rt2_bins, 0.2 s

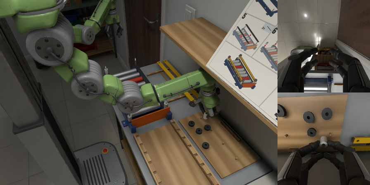R 635 -293 73, 26 0 -97, 0 100 0, 14, tips 18 -15 146, 18 15 146, -18 5 143, -18 -7 143. L 433 493 151, 0 0 -100, 100 -1 0, 31, tips 18 23 147, 18 -23 147, -18 -23 147, -18 23 147. Base. Camera 118 -758 799, 25 69 -68, 92 -39 -5

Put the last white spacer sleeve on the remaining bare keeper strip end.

0 116 163 131 129 124 128 255 128 128 128 128 128 128 128 128 128 128 128 128 128 128 128 128 128 128 193 128 128 128 128 128 128 128 128 128 128 128 128 128 128 128
